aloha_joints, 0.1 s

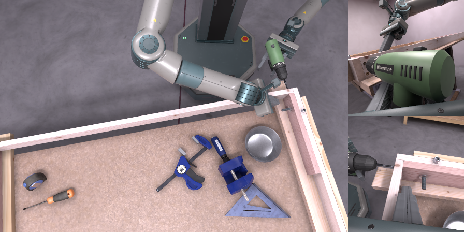R joints 84 16 -101 92 -70 42 -40, 556 155 60, -16 65 -74, 97 22 -1, 0. L joints -30 37 -24 134 -78 -9 -90, 404 139 29, 85 -53 0, -53 -85 -6, 50. Torso joints 625. Camera 909 -224 1050, -28 -2 -96, -3 100 -1
[-0.521, 0.652, -0.423, 2.337, -1.364, -0.156, -1.563, 0.39, 1.465, 0.282, -1.761, 1.607, -1.223, 0.726, -0.695, 0.00, 0.625]

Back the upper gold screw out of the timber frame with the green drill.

[-0.504, 0.676, -0.433, 2.336, -1.340, -0.158, -1.569, 0.31, 1.472, 0.287, -1.771, 1.623, -1.241, 0.707, -0.674, 0.04, 0.626]
